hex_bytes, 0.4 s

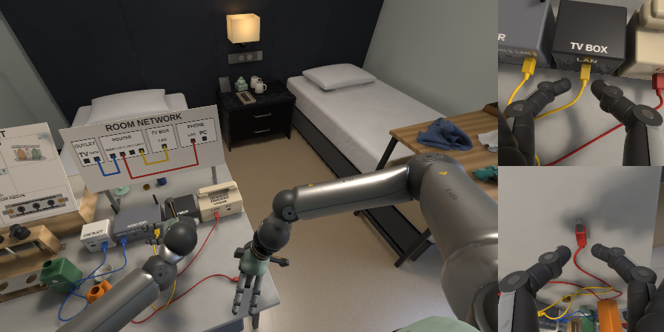R -20 711 297, -34 94 -2, 2 -1 -100, 21, tips 0 -20 144, 23 102 129, 0 19 147, -23 103 129. L -223 655 432, -28 71 65, 93 2 38, 21, tips 0 20 145, 23 -103 129, 0 -18 146, -23 -102 129. Base. Camera 1540, 0 68 74, 100 0 0

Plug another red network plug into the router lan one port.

80D7FB87F7F97FE7BCD51800800800800800800800800800800800800800800800800800800D53800800800800800800800800800800800800800800800
